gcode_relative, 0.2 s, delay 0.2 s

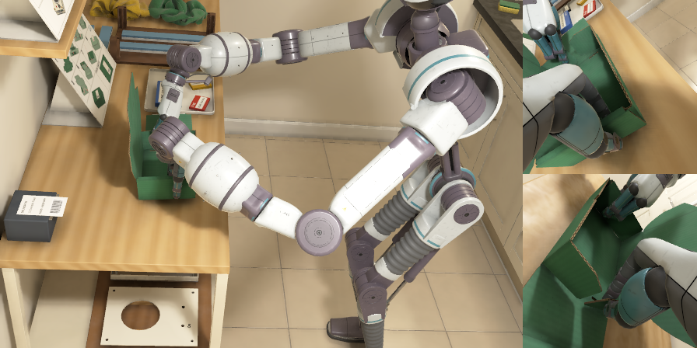R 800 -120 53, 34 0 -94, 9 100 4, 0, tips 17 50 152, 26 65 155, 9 56 79. L 736 122 45, -1 13 -99, -3 99 13, 10, tips 22 -37 155, 24 -76 153, 8 -59 80. Base. Camera 722 1583 1246, -12 -78 -61, -99 7 11

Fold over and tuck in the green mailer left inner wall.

T2 G91 G1 X-0.2 Y-0.1 Z0.5 A-0.1 B0.2 C0.1 S0.0
T2 M100 (thumb) -0.5 0.9 -0.2
T2 M100 (middle) -0.1 1.0 2.3
M100 (base) 0.0 0.1 0.0
